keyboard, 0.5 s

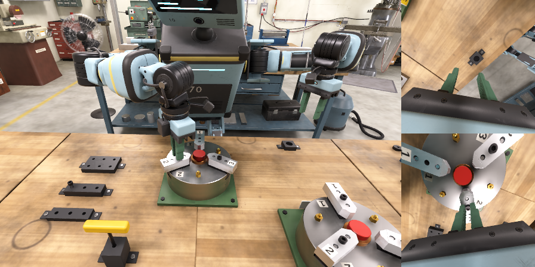R -58 354 448, 0 100 0, 54 0 -84, 12. L 374 309 625, 0 100 0, -48 0 87, 44. Base. Camera 480, 1 54 84, 100 -2 0

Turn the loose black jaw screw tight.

R> d1 e33 z11
